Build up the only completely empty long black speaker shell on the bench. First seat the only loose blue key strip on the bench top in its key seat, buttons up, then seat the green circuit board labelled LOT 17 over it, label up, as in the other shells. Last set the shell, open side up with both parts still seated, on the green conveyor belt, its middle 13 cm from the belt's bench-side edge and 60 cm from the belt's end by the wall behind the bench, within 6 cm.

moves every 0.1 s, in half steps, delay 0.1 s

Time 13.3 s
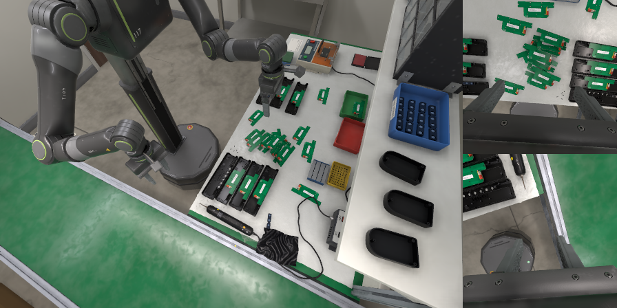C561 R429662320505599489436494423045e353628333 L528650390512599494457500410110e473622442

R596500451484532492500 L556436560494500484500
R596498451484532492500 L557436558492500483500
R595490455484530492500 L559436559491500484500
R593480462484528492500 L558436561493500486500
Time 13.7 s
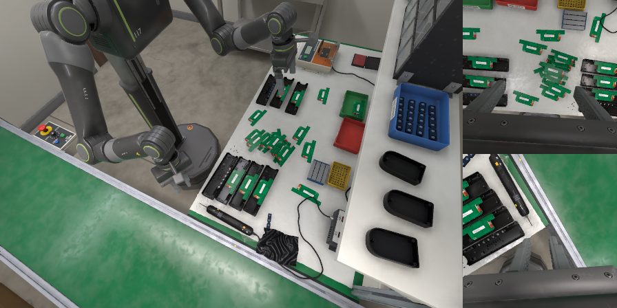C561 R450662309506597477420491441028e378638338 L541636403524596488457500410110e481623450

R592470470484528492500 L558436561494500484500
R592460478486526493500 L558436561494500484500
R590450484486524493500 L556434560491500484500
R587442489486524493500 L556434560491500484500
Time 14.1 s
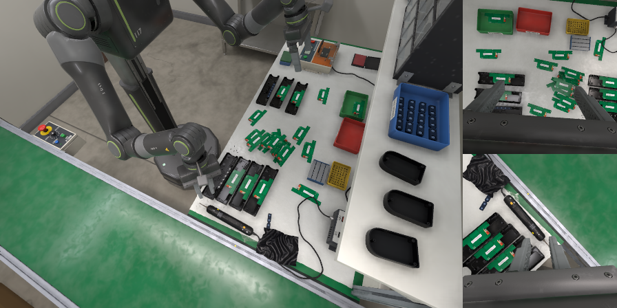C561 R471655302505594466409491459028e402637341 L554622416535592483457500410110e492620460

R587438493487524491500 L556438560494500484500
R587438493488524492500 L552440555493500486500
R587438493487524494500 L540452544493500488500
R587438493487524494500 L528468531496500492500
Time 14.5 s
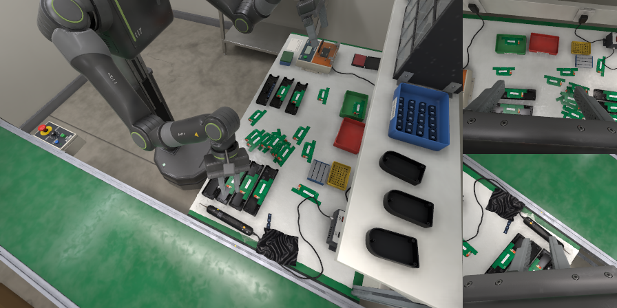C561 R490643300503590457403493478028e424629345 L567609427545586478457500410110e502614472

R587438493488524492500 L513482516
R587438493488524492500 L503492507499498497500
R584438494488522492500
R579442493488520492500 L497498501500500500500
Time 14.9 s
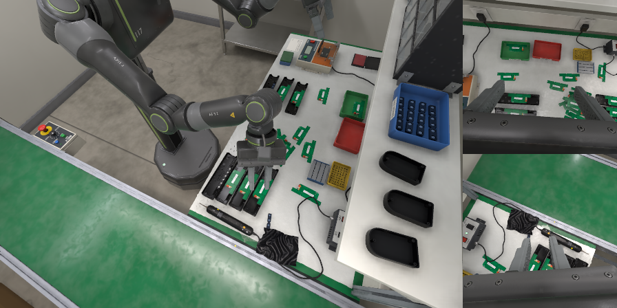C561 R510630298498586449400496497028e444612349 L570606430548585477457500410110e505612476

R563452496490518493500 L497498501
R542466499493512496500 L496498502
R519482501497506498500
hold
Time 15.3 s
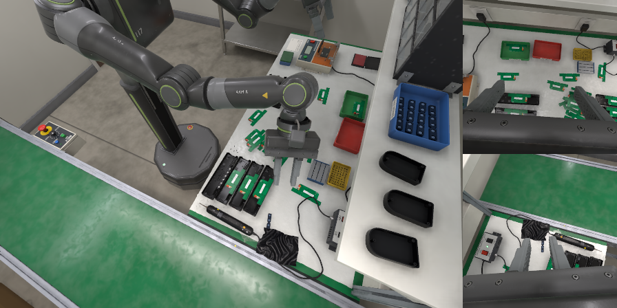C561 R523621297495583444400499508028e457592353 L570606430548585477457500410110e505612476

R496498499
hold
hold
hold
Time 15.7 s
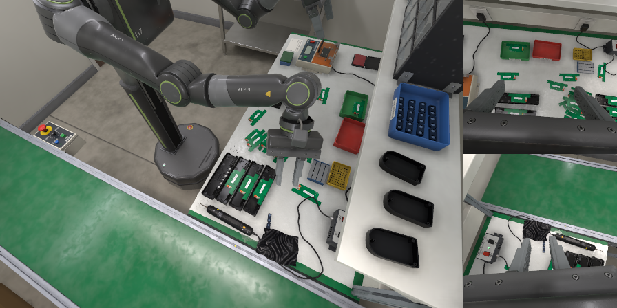C561 R524620297495583444400499509028e458589353 L570606430548585477457500410110e505612476

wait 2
R489496505 L496496502
R487496505 L494496501
hold
L496498502
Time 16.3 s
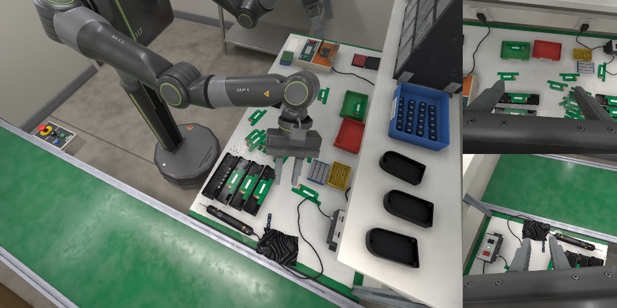C561 R523620298495583444400500509028e458591353 L569605430548585477457500410110e505612476

hold
hold
L497500501
R493504503 L497504501
R493510503e504502501 L497510501e501510496
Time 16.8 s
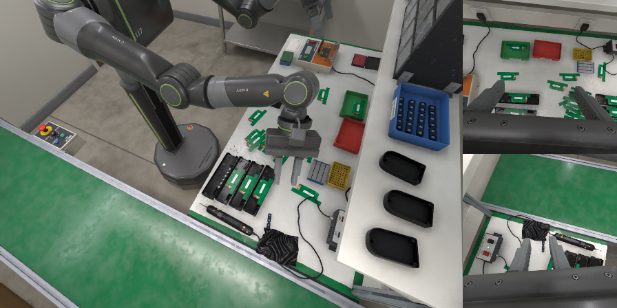C561 R523620298495583444400499509028e458591353 L569606430548585477457500410110e505612476

R494518501e506510502 L497518501e502518497
R496526502e506516502 L497526501e502526497
R496530502e506520502 L499530502e501530498
R495538504e503528502 L498538503e501536498
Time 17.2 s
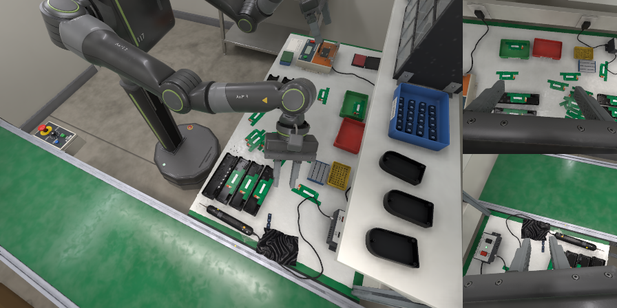C561 R523626298495583444400499509028e458595353 L569611430548585477457500410110e505616476

R493544503e503532502 L496544502e499542497
R494550501e503534502 L497550501e497546498
R494548501e503534502 L497548501e497546498
R496546502e503532502 L497546501e499542497
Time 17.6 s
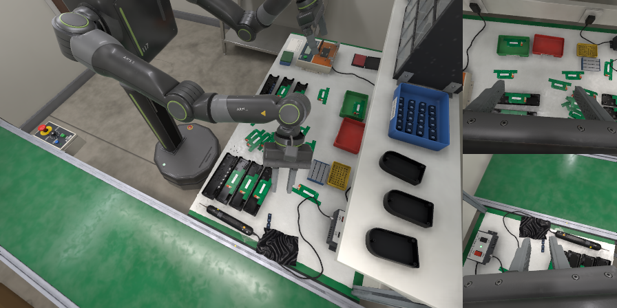C561 R523636297495583444400499509028e457605353 L569622430548585477457500410110e505626476

R495540504e506530502 L497540501e501540496
R495536504e504530501 L497538501e502538497
R494540501e504532501 L497542501e499540497
R494544501e504532501 L496544502e499542497
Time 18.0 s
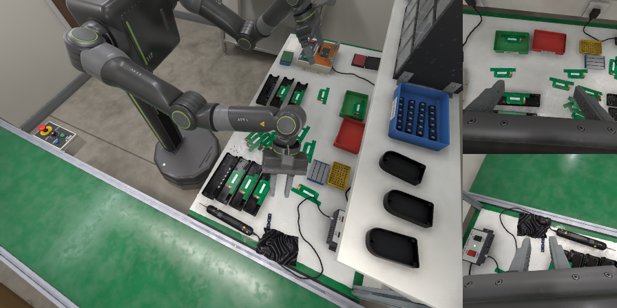C561 R523646298495583444400500509028e457615353 L569631430548585477457500410110e505636476

R494540501e504530501 L497540501e501540498
R496538502e504530501 L497538501e502538497
R496540502e504532501 L499540502e501540498
R493544503e503534502 L499544502e499542497
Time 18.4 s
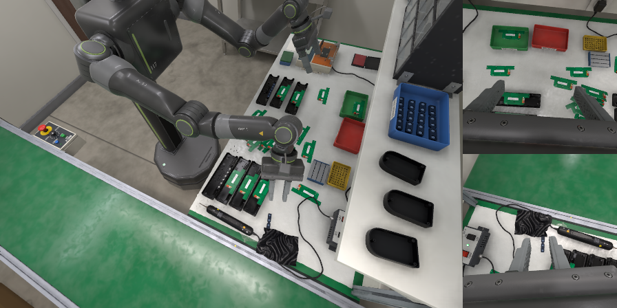C561 R523656298495583444400500509028e457624353 L569641430548585477457500410110e504645476

R494540501e503532502 L497540501e499540497
R496540502e503530502 L496540502e499540497
R496538502e504530501 L497538501e499540497
R496542502e503532502 L497542501e499540497
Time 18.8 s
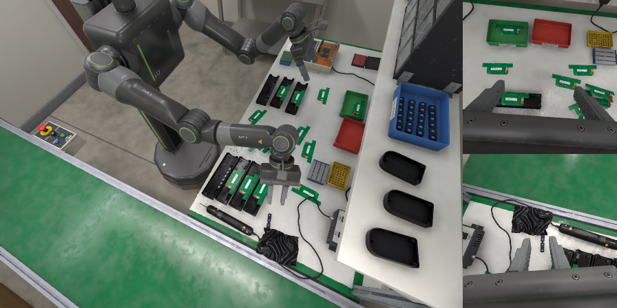C561 R523665298495583444400500509028e457634353 L569650430548585477457500410110e504655476

R496540502e504532501 L497540501e499540497
R494540501e503532502 L499540502e501540498
R496540502e503532502 L499540502e501540498
R496542502e503534502 L497542501e499542497
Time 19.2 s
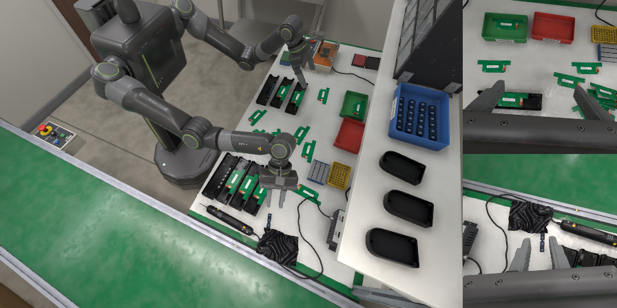C561 R523675298495583444400499509028e457643353 L569660430548585477457500410110e505664476

R496540502e503534502 L497542501e499542497
R494542501e503536502 L497542501e499542497
R494540501e503534502 L497540501e499542497
R496542502e503534502 L497542501e499542497
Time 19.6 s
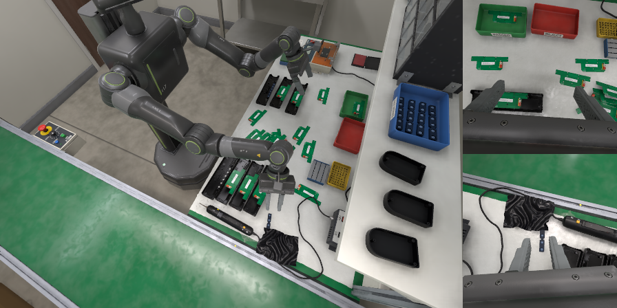C561 R523683298495583444400500509028e458653353 L569668430548585477457500410110e505674476

R496544502e503536502 L497544501e499544497
R496542502e503536502 L499542502e501542498
R496542502e503536502 L499542502e501542498
R496540502e503534502 L499542502e499542497
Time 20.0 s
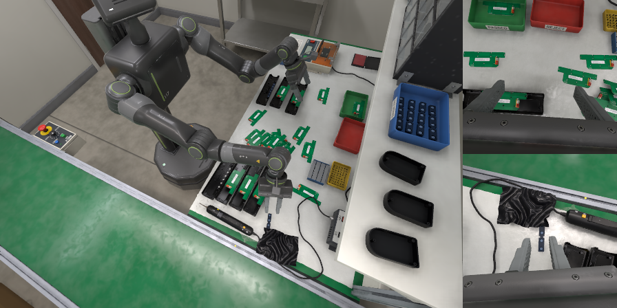C561 R523694298495583444400500509028e458663353 L569679430548585477457500410110e505684476

R494540501e503534502 L497542501e499542497
R496536502e504532501 L497536501e501540498
R496532502e504530501 L497530501e504534498
R496524502e504522501 L499522502e504526498
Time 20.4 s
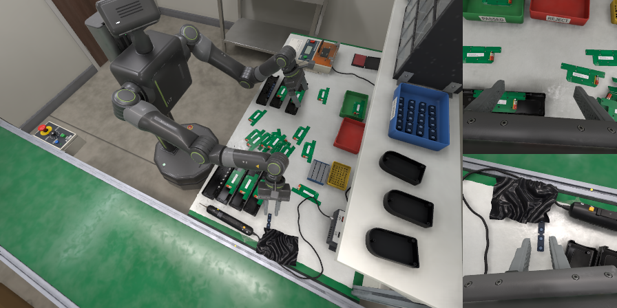C561 R523703298495583444400500509028e458672353 L569688430548585477457500410110e505693476

R494516501e504512501 L499516502e501518498
R494508501 L497508501
R496502502 L496504502
hold
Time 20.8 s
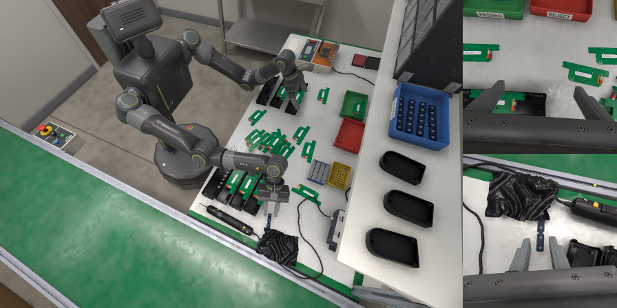C561 R522706298495583444400499509028e458677353 L569691430548585477457500410110e505698476

hold
hold
R496510502500502500500
R496520502499506497500
R496524502499506497500
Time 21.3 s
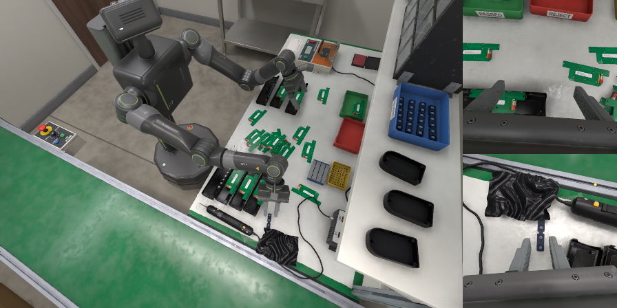C561 R523707298494583444400499509028e458676353 L569692431548585477457500410110e505698476

R496526502500504500500
R496520502
R496514502
R494508501
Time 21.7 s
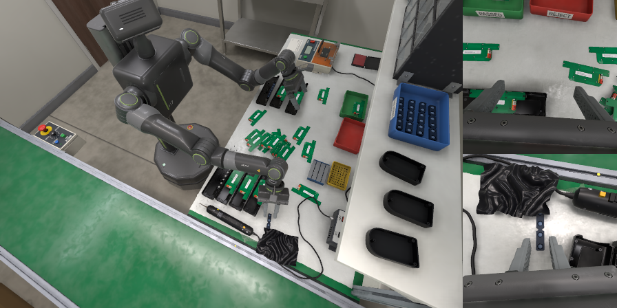C561 R523712298493583445401500513028e458677354 L569692431548585477457500410110e505698476

R494504501
hold
R494502501500502500472
hold
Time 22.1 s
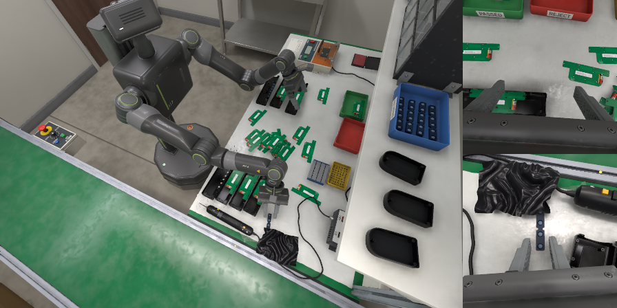C561 R523714298493583444401500513028e458677354 L569692431548585477457500410110e505698476

hold
hold
hold
hold
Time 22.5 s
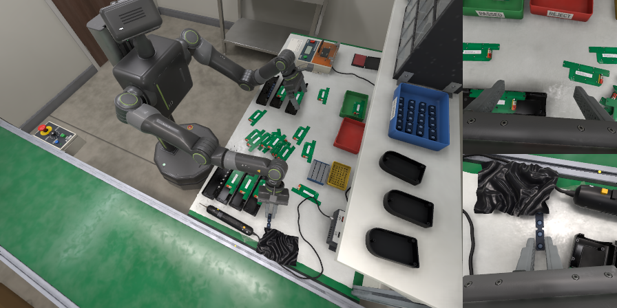C561 R523714298492583444401500514013e458677355 L569692431548585477457500410110e505698476

hold
hold
hold
hold
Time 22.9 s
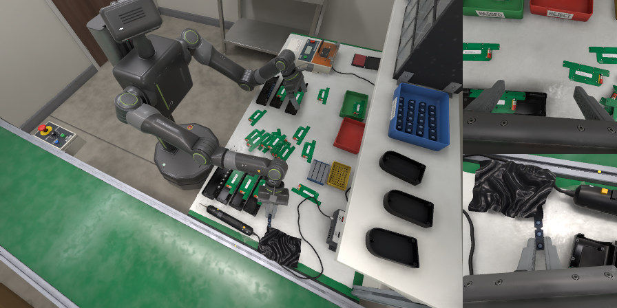C561 R523714298492583444401500514013e458677354 L569692431548585477457500410110e505698476

hold
hold
hold
hold
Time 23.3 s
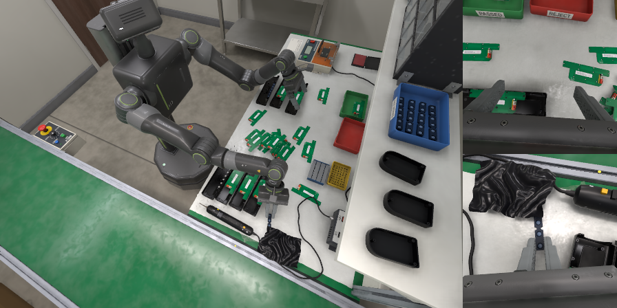C561 R523714298492583444401500514013e458677354 L569692431548585477457500410110e505698476

hold
R496498509
R498494518
R500484532
R500476543
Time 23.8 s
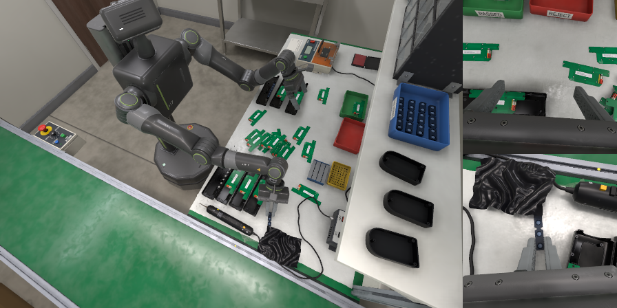C561 R523713300492583445401500514013e458678355 L569692430548585477457500410110e505698476

R499474548
R501474544
R501480534
R500488522
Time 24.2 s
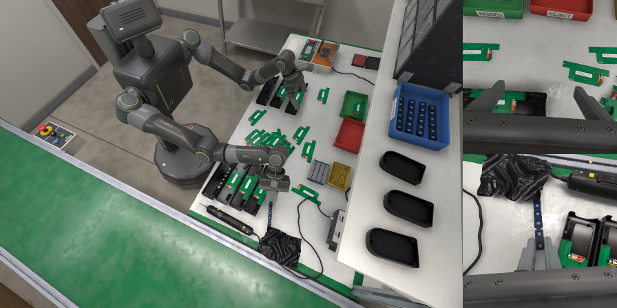C561 R524708310493583444401500513013e459681359 L569692431548585477457500410110e505698476

R498494511 L498498499
hold
hold
hold
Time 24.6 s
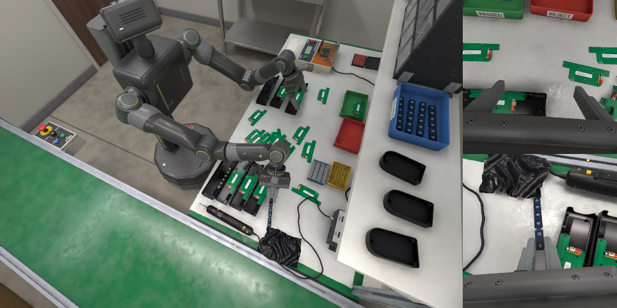C561 R524707312492583445401500514013e460681361 L569692430548585477457500410110e505698476

hold
hold
R498498499
hold
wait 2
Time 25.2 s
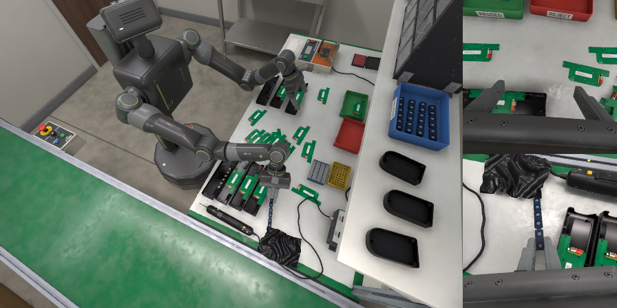C561 R525707311492583445401500513013e460680360 L569692430548585477457500410110e505698476

hold
hold
hold
hold
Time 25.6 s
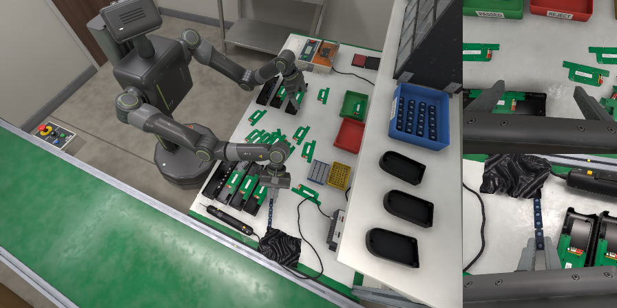C561 R525707311492583445401500513013e460680360 L569692430548585477457500410110e505698476

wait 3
R497494501 L497494501
R497488501e503484499 L497488501e499490497
R494480501e502476501 L497480501e499480497
R494472501e502468501 L497472501e498472499
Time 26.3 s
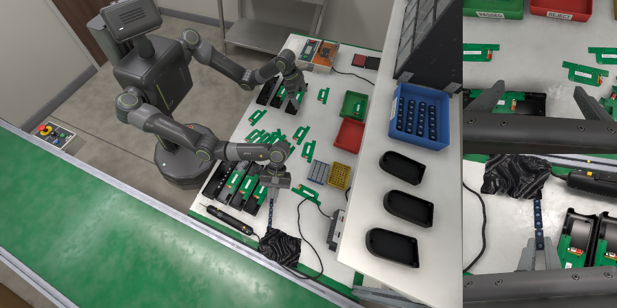C561 R525706311492583445401500513013e460679360 L569691430548585477457500410110e505697476

R496466502e502460501 L497464501e499466497
R497458501e503454499 L497458501e501460498
R497452501e503450499 L499452502e504454498
R497452501e503450499 L499454502e502456497
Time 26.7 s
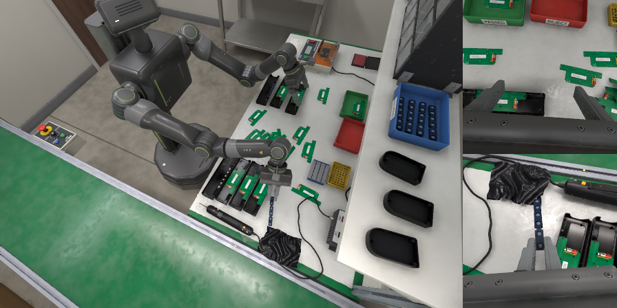C561 R525699311493583444401500513013e460672360 L569683430548585477457500410110e505690476

R496458502e503454499 L497460501e499460497
R494460501e502454501 L497460501e499460497
R497460501e502454501 L497458501e499458497
R497462501e503454499 L497460501e499462497
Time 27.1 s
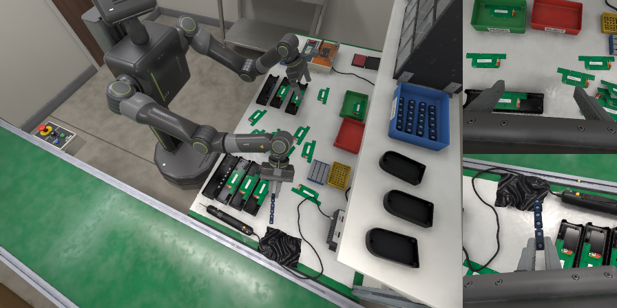C561 R525689311493583445401500513013e460664360 L569674430548585477457500410110e506681476

R496464502e502458501 L497464501e499464497
R494464501e502458501 L499464502e498464499
R494460501e503454499 L497460501e499460497
R497458501e503452499 L497460501e499460497
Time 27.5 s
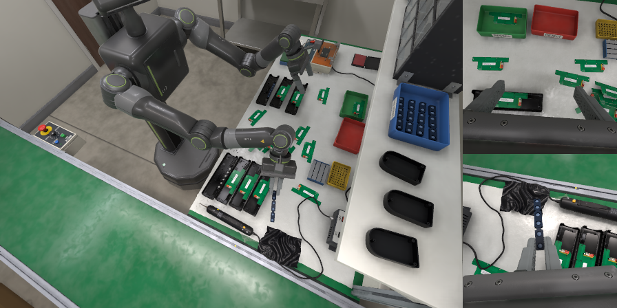C561 R525681311493583445401500513013e460656360 L569666430548585477457500410110e506673476

R497462501e503454499 L497464501e499464497
R496464502e502458501 L497464501e499464497
R496466502e502458501 L497464501e499464497
R496464502e502456501 L497462501e499462497
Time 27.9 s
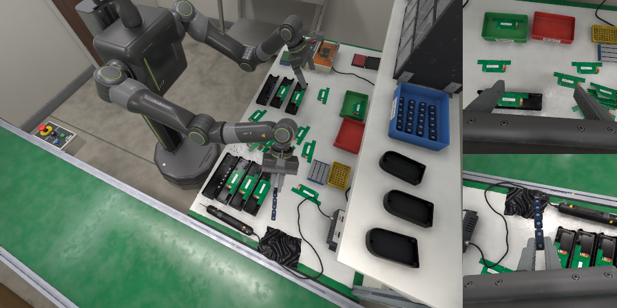C561 R525673311493583445401500513013e460648360 L569658430548585477457500410110e506665476

R494462501e503454499 L497462501e499462497
R496460499e503454499 L497460501e499460497
R496460499e503454499 L497460501e499460497
R496464502e502454501 L499464502e498462499
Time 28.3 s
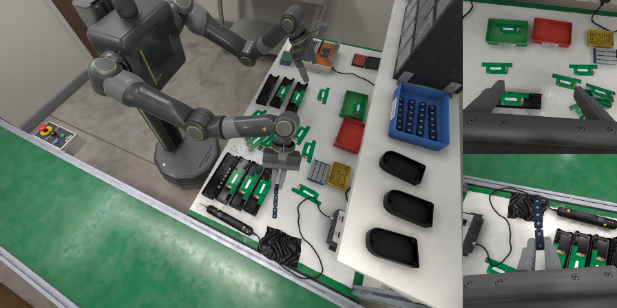C561 R525665311493583445401500513013e460640360 L569650430548585477457500410110e506657476

R496460502e502452501 L499462502e498460499
R496456502e504450501 L497456501e499456497
R494456501e503450499 L497456501e501458496
R496462499e503452499 L497462501e499460497
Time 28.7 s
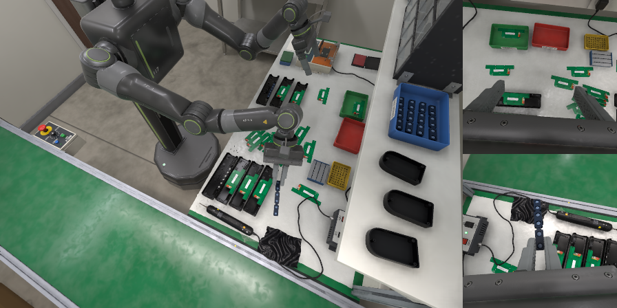C561 R525657311493583444401500513013e460631360 L569641430548585477457500410110e506648476

R496462499e503452499 L497462501e499460497
R496458502e504452501 L497460501e499460497
R496460502e503454502 L497460501e499460497
R496464502e503454502 L496462502e499462497
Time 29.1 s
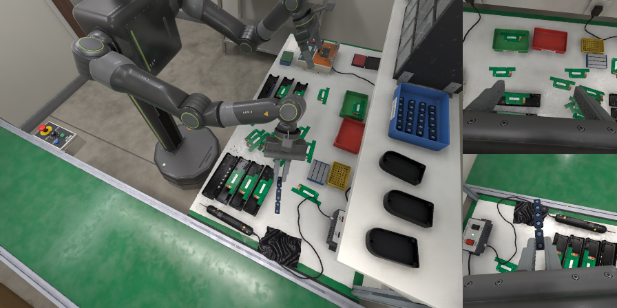C561 R525648311493583445401500513013e460623360 L569633430548585477457500410110e506640476

R494464501e502454501 L497462501e499462497
R494460501e503452499 L497460501e499458497
R494456501e504450501 L497458501e499458497
R496458502e504450501 L497460501e499460497
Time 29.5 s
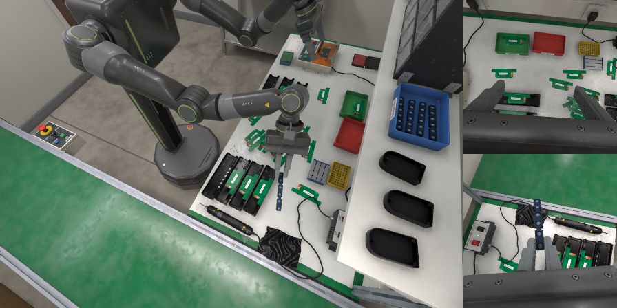C561 R525640311493583445401500513013e460615360 L569624430548585477457500410110e506631476

R496462502e504452501 L497462501e499460497
R496466502e502454501 L497464501e499462497
R496470499e502456501 L497470501e497466498
R496476499e502462501 L497476501e497472498
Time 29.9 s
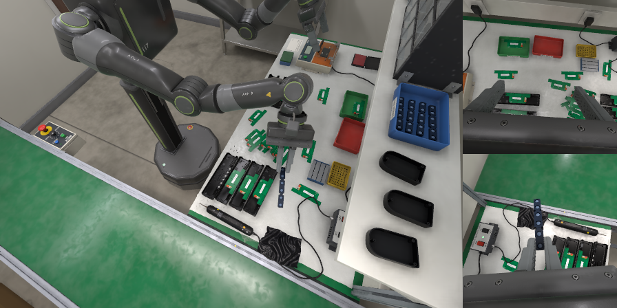C561 R525632311493583445401500513013e460606360 L569616430548585477457500410110e506623476

R494484501e502472501 L497484501e497482498
hold
L497496501
hold
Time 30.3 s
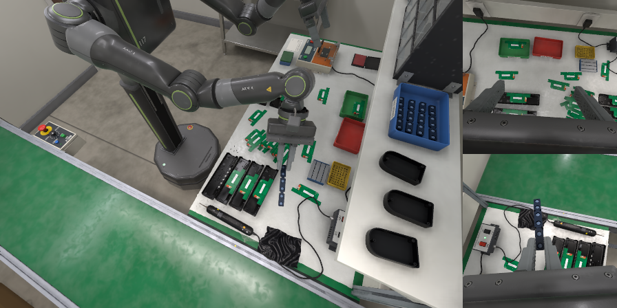C561 R525629311493583445401500513013e460602360 L569613430548585477457500410110e505620476

hold
hold
hold
R491510506501502498500
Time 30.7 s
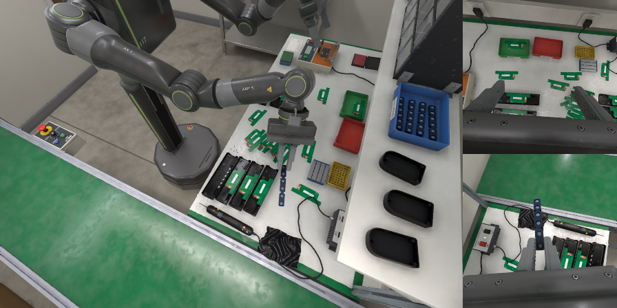C561 R525629311492583445401500513013e460602360 L569613430548585477457500410110e505620476

R484526513504504498500
R476550525508508498500
R469572532511512498500
R461584536512514496500
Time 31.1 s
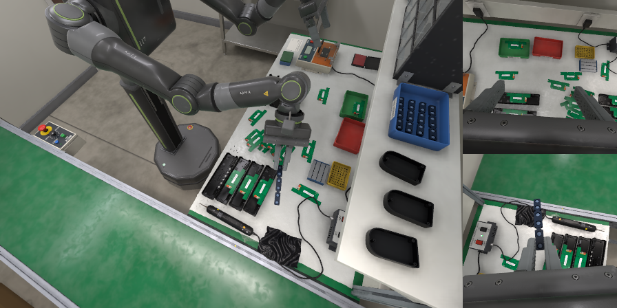C561 R522635314492585448401501517013e458608361 L569613430548585477457500410110e505620476

R459586540513514495500
R454584544513514495500
R448582545512514496500
R443576546511512498500
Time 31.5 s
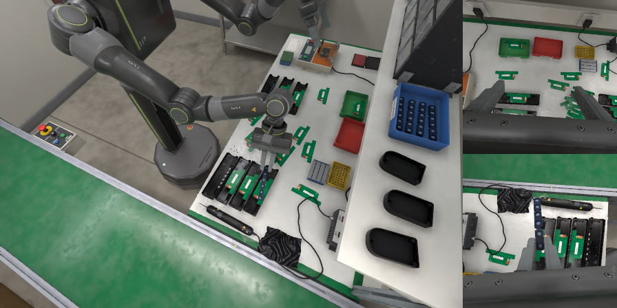C561 R515652321490589456403502526013e450623364 L569613430548585477457500410110e505620476

R439570548511512498500
R434566547511512498500
R430564550509512497500
R430562550509510497500
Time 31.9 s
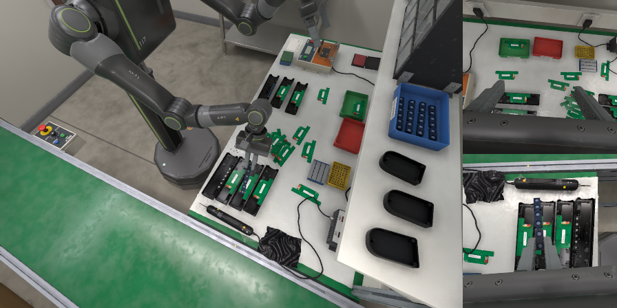C561 R501670333488593466407501536013e439639370 L569613431548585477457500410110e505620476

R430562550509510497500
R433560546508510498500
R438554542508510498500
R454540532507508500500
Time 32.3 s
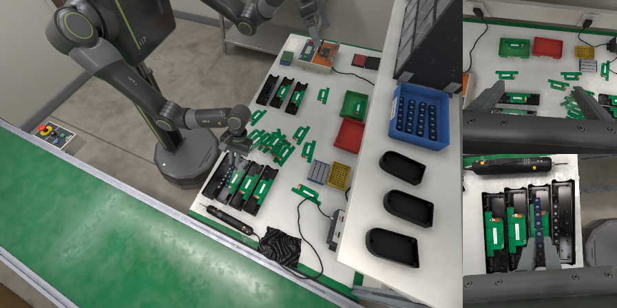C561 R487684343488596473410501544013e425651380 L569613431548585477457500410110e505619476

R472524520506504499500
R486510510
R495502504500500500500
hold
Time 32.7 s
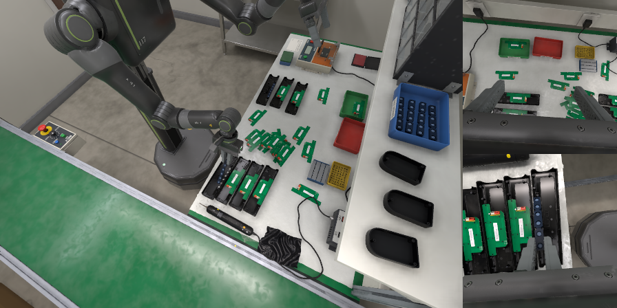C561 R480691348488597477412500547013e419655384 L569613431548585477457500410110e505619476

hold
hold
hold
hold
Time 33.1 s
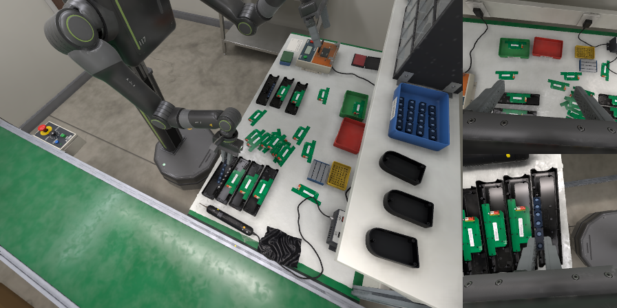C561 R480691349488597477412500547013e419655384 L569613430548585477457500410110e505619476

R498516499500502500500
R498534499
R499544502503502499500
R501544506505502496500
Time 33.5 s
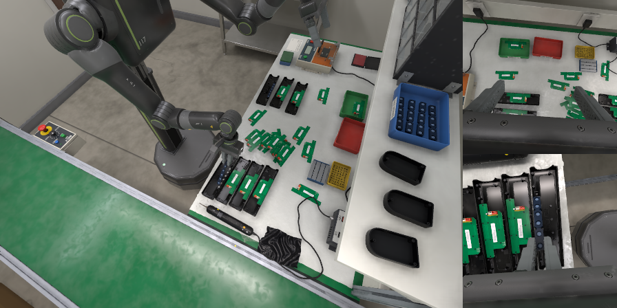C561 R480695348487597477412500548013e418656384 L569613431548585477457500410110e505619476

R500542507510500492500
R500538507517500490500
R501532506519500489500
R499524502518500491500
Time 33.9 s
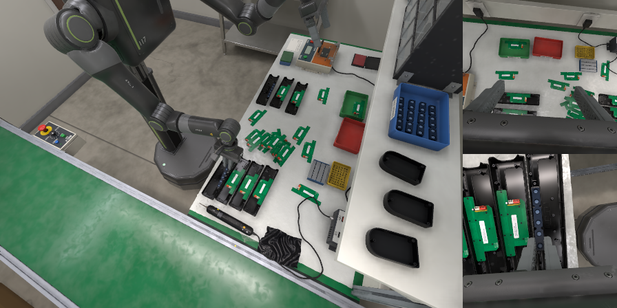C561 R481704350491598485412500548013e416656382 L569613431548585477457500410110e505619476

R497514501512500493500
R497504498
R497500498
R497498498
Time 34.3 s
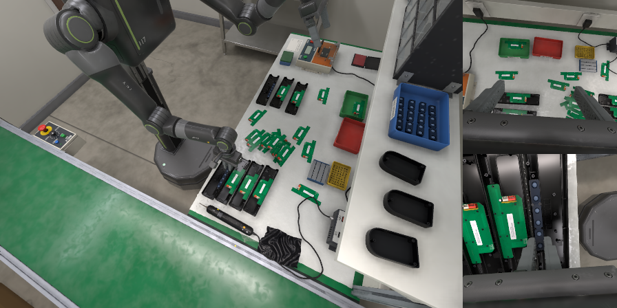C561 R481708349496600494412500548013e413657379 L569613430548585477457500410110e505619476

hold
R496498499
hold
hold
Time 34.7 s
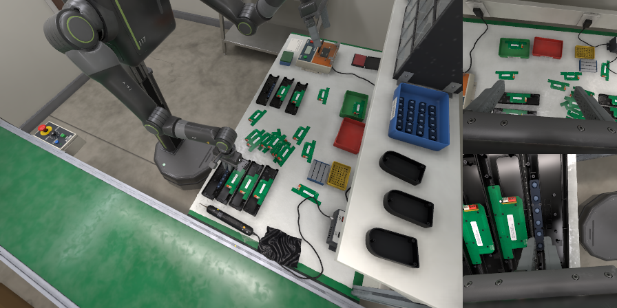C561 R480708349496600494412500548013e413657378 L569613431548585477457500410110e505619476

hold
hold
R500500500
R500502500
R497502501
